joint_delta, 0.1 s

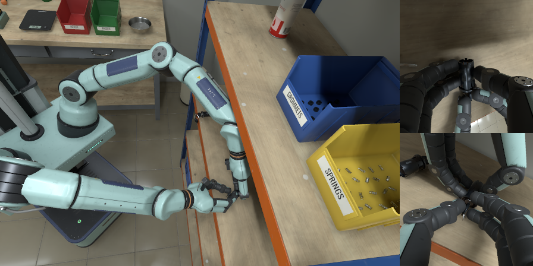R joints -25 63 3 72 99 16 -66, 790 282 27, 53 75 -40, 85 -45 28, 3, tips 0 -13 177, 15 15 180, -15 11 178. L joints 27 47 43 67 -68 63 128, 825 321 34, 46 -12 -88, 53 -76 38, 20, tips 0 22 176, 15 -20 178, -15 -20 178. Torso joints 447. Camera 779 -73 810, -24 52 -82, 79 59 14

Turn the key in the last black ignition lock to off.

R500503502495488497513497t500499500i500497499m500495500 L433511444446462582490485t500474488i500521492m500522491
